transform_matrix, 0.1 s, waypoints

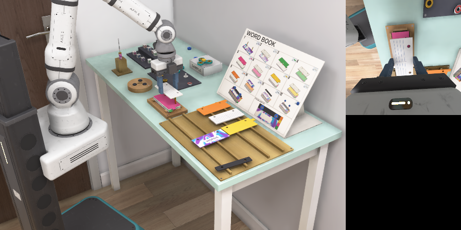R 362 -235 82, 0 -1 -100, 96 -28 0, 53. Base. Camera -639 -1231 810, 61 60 -51, 68 -73 -4
matrix: 0.281 0.960 0.001 0.362 0.960 -0.281 -0.005 -0.235 -0.004 0.003 -1.000 0.082; gripper: 0.053
base: 0.000 0.000 0.000

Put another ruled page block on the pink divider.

matrix: 0.295 0.956 0.003 0.362 0.956 -0.295 0.004 -0.223 0.005 0.002 -1.000 0.069; gripper: 0.050
